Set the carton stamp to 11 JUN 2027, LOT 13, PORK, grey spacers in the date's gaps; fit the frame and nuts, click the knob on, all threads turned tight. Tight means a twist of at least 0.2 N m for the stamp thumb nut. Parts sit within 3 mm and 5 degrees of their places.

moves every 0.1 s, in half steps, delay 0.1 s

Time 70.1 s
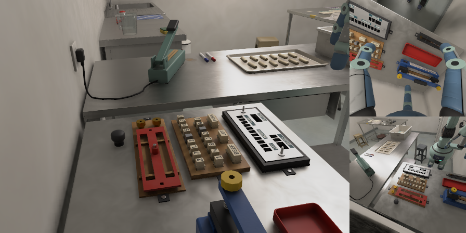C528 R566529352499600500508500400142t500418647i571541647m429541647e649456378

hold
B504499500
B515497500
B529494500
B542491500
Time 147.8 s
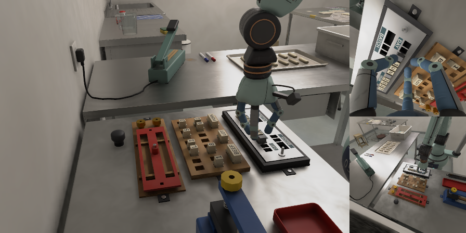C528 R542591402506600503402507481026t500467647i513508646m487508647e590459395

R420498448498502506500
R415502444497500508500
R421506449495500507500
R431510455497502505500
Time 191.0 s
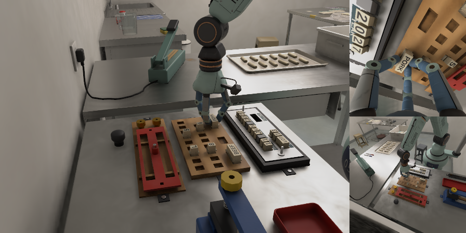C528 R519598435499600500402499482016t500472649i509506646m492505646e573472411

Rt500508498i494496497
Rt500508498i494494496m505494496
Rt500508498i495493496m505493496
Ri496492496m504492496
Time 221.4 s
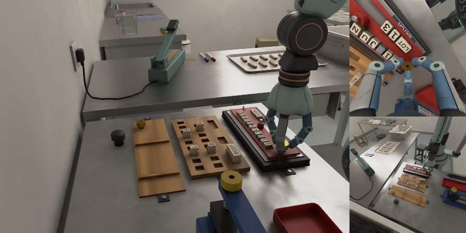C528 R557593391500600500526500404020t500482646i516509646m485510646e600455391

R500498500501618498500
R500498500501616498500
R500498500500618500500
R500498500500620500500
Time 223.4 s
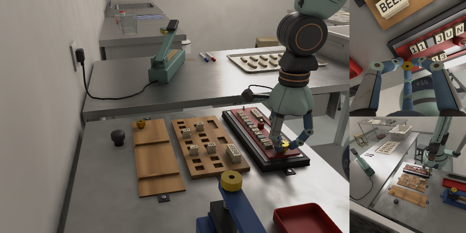C528 R557594391500600500579500561020t500481646i515509645m484509646e600455391

R500498500501568498500
R500498500500524500500
hold
hold
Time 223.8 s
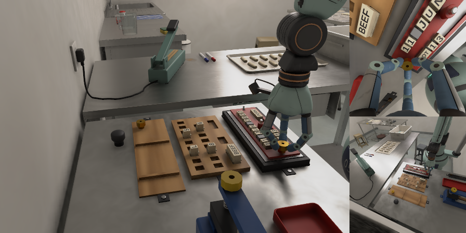C528 R557594391500600500597500523020t500481646i515509645m484509646e600455391

Rt500512494i488492493
hold
hold
R500496500
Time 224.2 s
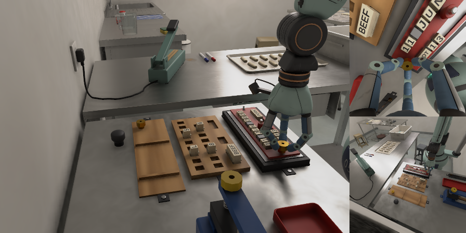C528 R557594391500600500597500524020t500481646i515509645m484509646e600455391

hold
hold
R500496500500498500500t500509496i491494495m510492495
R500494500500488500500t500503499i497498499m503497499
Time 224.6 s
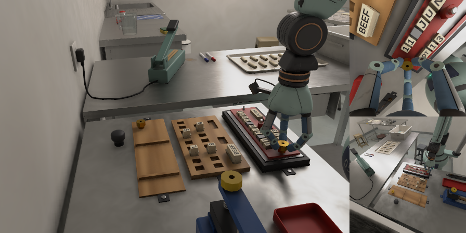C528 R557593391500600500597500524020t500481646i515509646m484509646e600455391

R500496500500448500500t500499500i501500500m499501500
R500496500500406500500t500497500i503501500m498502500
R500498500500386500500t500496499i504501499m497502499
R500500500499382502500
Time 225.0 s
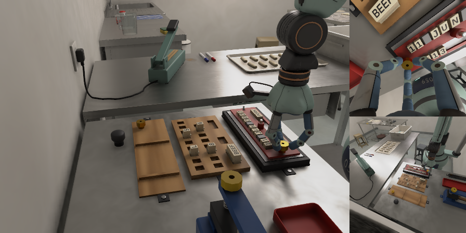C528 R557593391500600500575500567025t500478646i518510646m482510646e600455391

R502500501499382502500t500499500i502501500m498501500
R502500501500382500500t500499501i502501501m498501501
R500500500500382500500i502501501m498501501
R498500499498382499500
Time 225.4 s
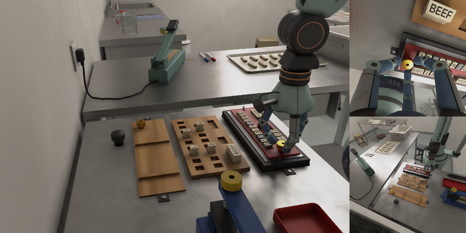C528 R557593391500600500495500600031t500476646i520511646m480511646e601455391

R500500500498380499500t500499500m499501500
R500500500500382500500
R500500500499382502500
R500500500500380500500
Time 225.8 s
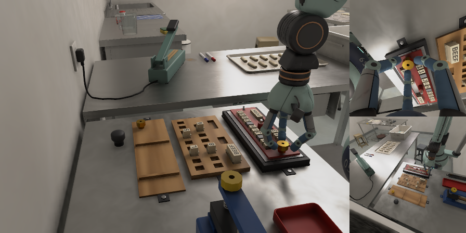C528 R557593391500600500419500559033t500475646i521512646m479512647e601455391

R500500500500380500500
R500500500498382499500
R500500500498382499500
R500500500500382500500
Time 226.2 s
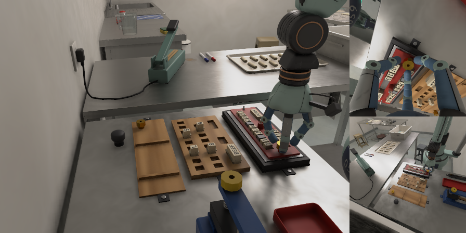C528 R557593391500600500404500473033t500475646i521512646m479512647e601455391

R500500500499382502500
R500500500499382502500
R500500500500382500500
R500500500500382500500
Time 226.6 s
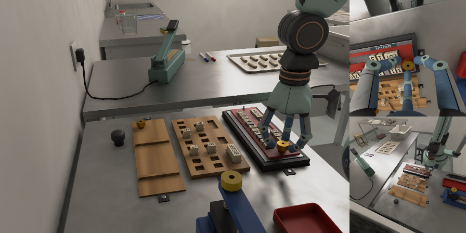C528 R557593391500600500460500408033t500475646i521512646m479512647e601455391

R500500500500382500500
R500500500500382500500
R500502500500380500500
R500504500500380500500
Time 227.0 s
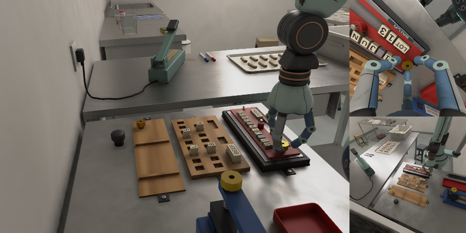C528 R557593391500600500556500417033t500475646i521512646m479512647e600455391

R500502500499380502500
R500500500497388501500
R500500500500430500500
R500500500500476500500
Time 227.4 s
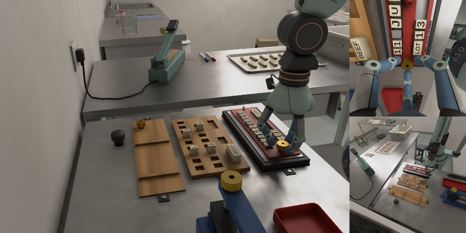C528 R557593391500600500597500477033t500475646i521512646m479512647e600455391

hold
hold
hold
hold
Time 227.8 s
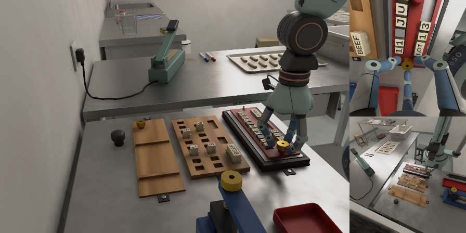C528 R557593391500600500598500479033t500475646i521512646m479512647e600455391

hold
R500502500
hold
hold
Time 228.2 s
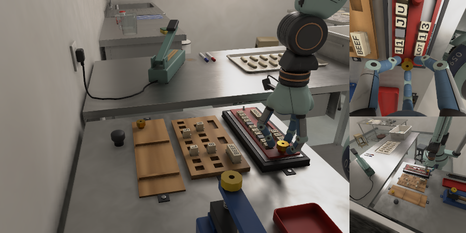C528 R557593391500600500598500478033t500475646i521512646m479512647e600455391

hold
R498500499500502500500t500505500i496498500m504498500
R498502499500504500500
R498502499500508500500t500505500m504498500
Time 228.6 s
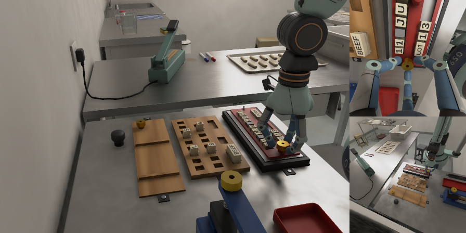C528 R557593391500600500597500477029t500477646i520511646m480512647e600455391

R500500500500520500500t500505500i496498500m504497500
R500500500500556500500t500502499i497499499m503498499
R500500500501596498500t500504498i493496497m507496497
R500500500501614498500t500507496i490495494m510494494
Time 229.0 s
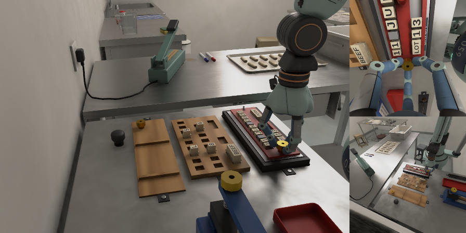C528 R557594391500600500586500449023t500481647i517510646m484510647e600455391

R500500500502616501500t500509496i489494495m510492494
R500498500502618501500t500509496i488494494m511491494
R500498500500618500500t500510495i487493493m512490493
R500498500500618500500t500511495i487492493m513490492
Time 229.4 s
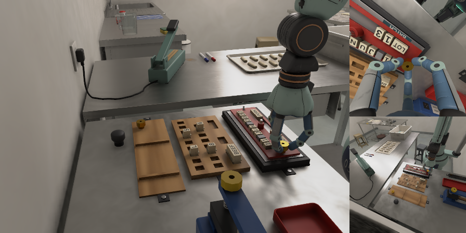C528 R557594391500600500515500401021t500481646i516509646m485510646e600455391

R500498500501618498500
R500498500501618498500
R500498500500618500500
R500498500500616500500
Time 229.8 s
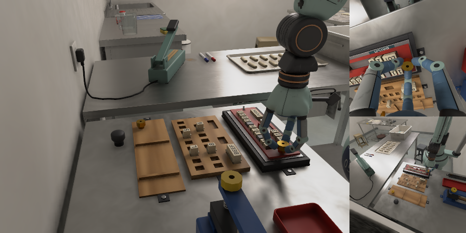C528 R557594391500600500433500426020t500481646i516509645m485510646e599455391

R500498500500618500500
R500498500500618500500
R500498500500618500500m512490492
R501498498500618500500
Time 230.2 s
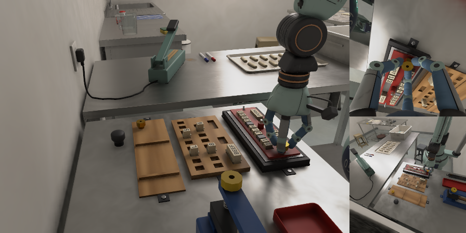C528 R557594391500600500400500505020t500481646i516509645m485509646e599455391

R501498498500616500500
R500498500501616498500
R500498500501618498500
R500498500502620501500
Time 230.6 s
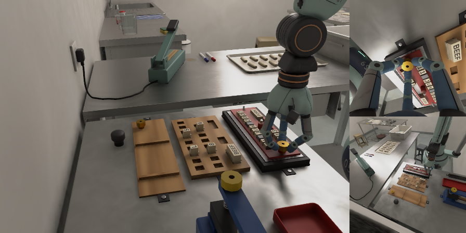C528 R557594391500600500449500586020t500481646i515509645m485509646e599455391

R500498500502618501500m512489492
R500498500500618500500
R498498499500618500500
R498498499500618500500
